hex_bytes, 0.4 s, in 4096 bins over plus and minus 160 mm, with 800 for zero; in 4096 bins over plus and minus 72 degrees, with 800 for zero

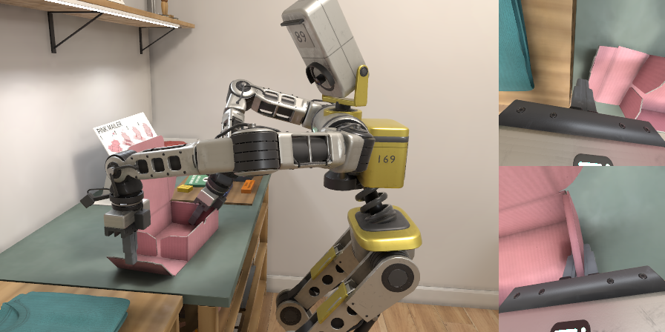R -161 477 1216, -53 83 15, 27 0 96, 9. L -256 434 870, 0 100 1, 26 -1 97, 0. Base. Camera 499, 0 25 97, 100 -1 0

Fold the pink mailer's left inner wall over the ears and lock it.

800800800800800800FFF81B9C68D56227FD806FF1800800800
